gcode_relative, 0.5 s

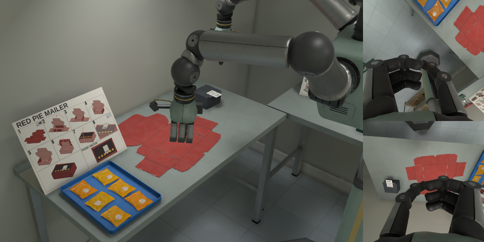R 560 10 414, 0 0 -100, 0 100 0, 0, tips 0 0 145, 23 11 108, 0 11 108, -23 11 108. L 398 550 390, 8 -11 -99, 47 -87 14, 0, tips 0 0 145, 23 -11 108, 0 -11 108, -23 -11 108. Base. Camera -124 1383 1051, 46 -72 -52, -84 -55 2

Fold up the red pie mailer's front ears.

T1 G91 G1 X-0.1 Y0.1 Z0.0
T2 G91 G1 X-8.8 Y14.4 Z-70.3 A-12.4 B6.7 C34.8 S0.0
